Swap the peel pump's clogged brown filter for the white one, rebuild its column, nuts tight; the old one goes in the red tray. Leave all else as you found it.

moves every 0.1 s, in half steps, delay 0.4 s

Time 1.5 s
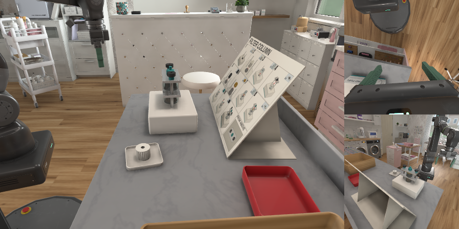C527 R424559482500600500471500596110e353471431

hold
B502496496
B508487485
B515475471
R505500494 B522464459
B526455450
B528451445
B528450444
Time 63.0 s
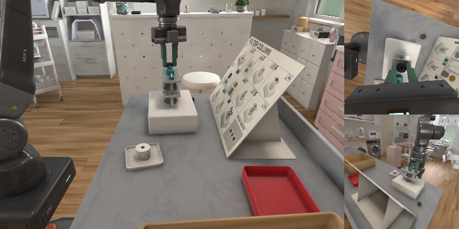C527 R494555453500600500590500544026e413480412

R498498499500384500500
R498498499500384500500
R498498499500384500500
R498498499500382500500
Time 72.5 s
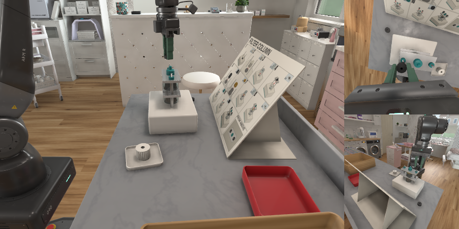C527 R493547455500600500527500404027e412479411

R461500537502594499500
R461504539502594499500
R461516537500592500500
R462534534500588500500
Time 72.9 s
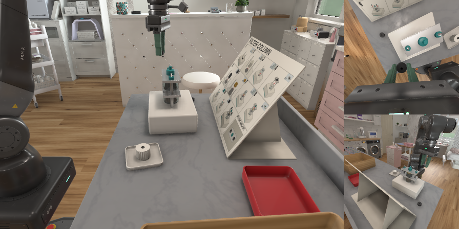C527 R485546463500600499464499407027e408478413

R469562530500576500500
R476584524501560502500
R483602513501540502500
R490612507502522499500
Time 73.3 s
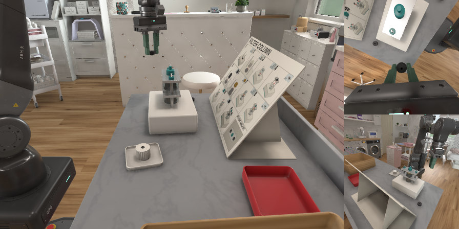C527 R475550473500600500408500460027e404478415

R494618502501510498500
R498614499
R499602498
R499586498
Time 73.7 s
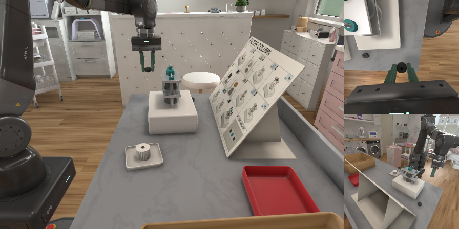C527 R472572477499600500400499492027e407480421

R499560496
R499534496
R499514498
hold
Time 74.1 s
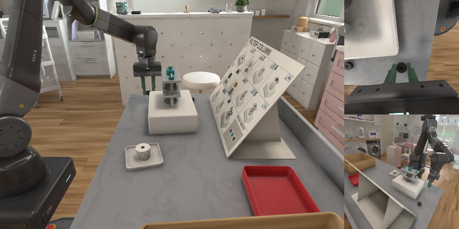C527 R472593477500600500400500493027e411484426

hold
hold
hold
R498500499500500500515
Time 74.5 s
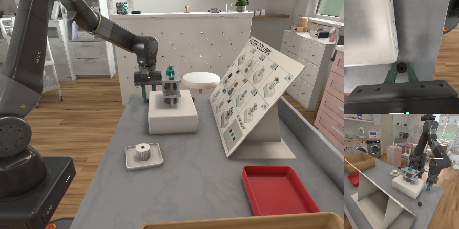C527 R472600477500600500400500493027e414487430

hold
hold
R499500498
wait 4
R498476499
R498450499
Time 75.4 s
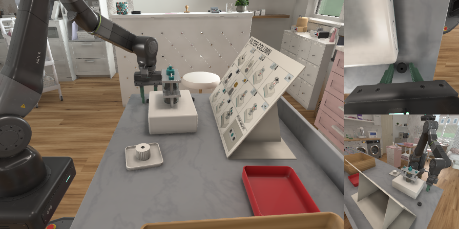C527 R472601477500600500400500493042e414487430

R499420498
R499400498
R499388498
R503386495
R507386483
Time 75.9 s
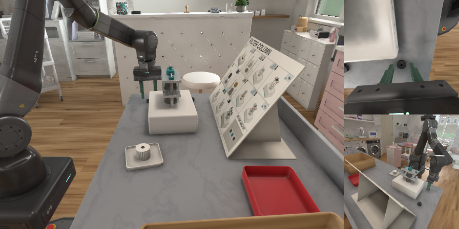C527 R471593477500600500400500493042e412485428

R516390470
R529404452
R541424435500500500530
R551448420
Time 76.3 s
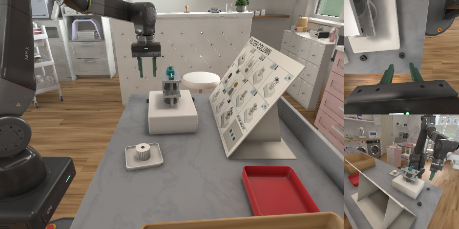C527 R472565476500600500400500493042e405479418

R556468408
R557486406
R555496411
R544502431
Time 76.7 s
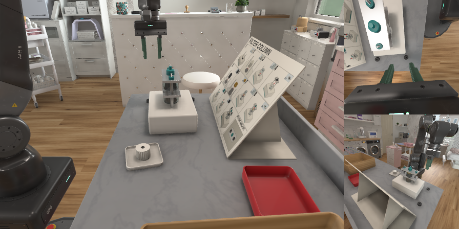C527 R480549465500600500400500493042e404477412

R528504454
R512502478
R502498491
hold
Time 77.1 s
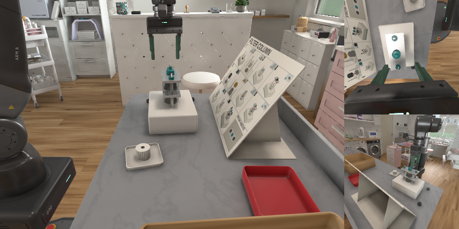C527 R492546445500600501400500493072e408477407

hold
R498520501
R499542498
R499556498
R498560499500500500500
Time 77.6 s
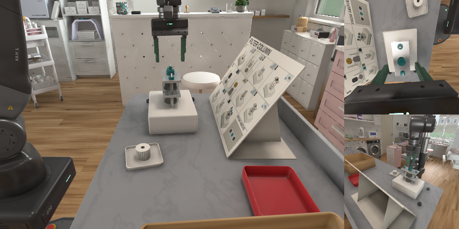C527 R495547441500600500400500493072e410477405

R498564499
R498562499
R498554499
R498544499
